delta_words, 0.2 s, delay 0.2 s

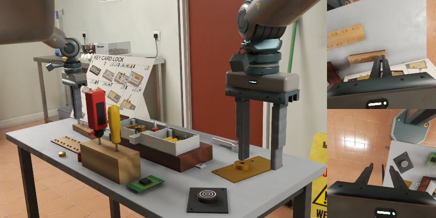R 172 274 684, 0 100 1, -67 -1 74, 62. L -347 355 1408, 0 100 0, -59 0 81, 7. Base. Camera 417, -1 24 97, 100 5 0

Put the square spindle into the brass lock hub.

R right 0 L up 20 tipaway 0 close 7 B500500500
